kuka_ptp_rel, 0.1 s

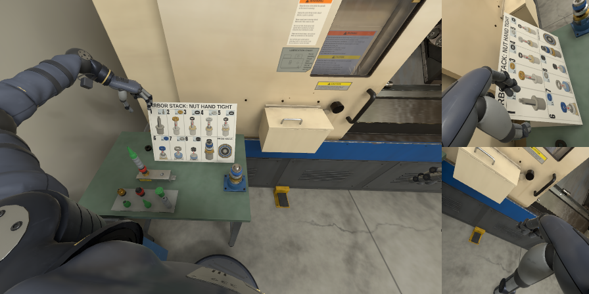R joints 5 67 19 130 71 -89 22, 423 -359 345, 0 0 -100, 98 17 0, 96, tips 15 -12 123, 21 106 124, 4 106 125, -13 107 122, -28 104 102. L joints 89 78 -90 63 125 -73 -70, 511 551 293, 1 -1 -100, -65 76 -2, 55, tips 15 -12 124, 24 -81 126, 6 -82 125, -10 -41 66, -21 -39 60. Torso joints 853. Base. Head 22 50. Camera 121 29 700, 60 24 -77, 37 -93 0

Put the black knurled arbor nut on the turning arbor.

R: PTP_REL {A1 0.12, A2 -0.10, A3 0.00, A4 -0.03, A5 0.00, A6 -0.14, A7 -0.07}
L: PTP_REL {A1 2.90, A2 -0.77, A3 -4.75, A4 -4.64, A5 1.66, A6 0.76, A7 -0.92}
L: GRIP(55.2)
